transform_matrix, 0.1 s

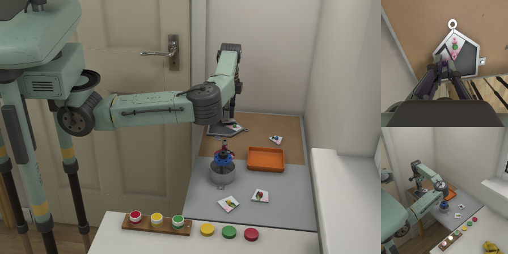R 664 331 46, 0 0 -100, -27 -96 0, 11. Base. Camera 600 -1069 883, -5 84 -54, 100 5 0
matrix: 0.962 -0.273 -0.005 0.664 -0.273 -0.962 -0.001 0.331 -0.004 0.002 -1.000 0.046; gripper: 0.011
base: 0.000 0.000 0.000

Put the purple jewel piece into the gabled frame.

matrix: 0.961 -0.275 -0.004 0.664 -0.275 -0.961 0.000 0.330 -0.004 0.001 -1.000 0.042; gripper: 0.007
